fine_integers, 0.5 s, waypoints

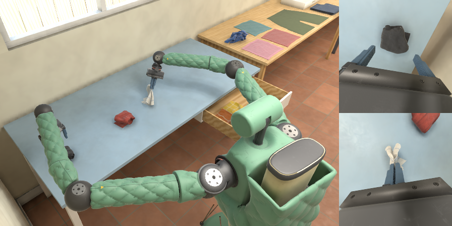R 941 67 922, -21 43 -88, 36 87 34, 3. L 756 762 940, 0 -1 -100, -20 98 -1, 105. Base. Camera -439 757 2031, 64 -39 -66, -52 -85 -1
94098,6659,92151,-4569,-27605,-5808,266,75577,76211,94007,-3185,31223,-84,10515,0,0,0

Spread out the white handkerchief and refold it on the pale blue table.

94858,6353,97936,-8968,-25450,-4655,73,75549,76156,94079,-3183,31221,-73,10515,2,4,3
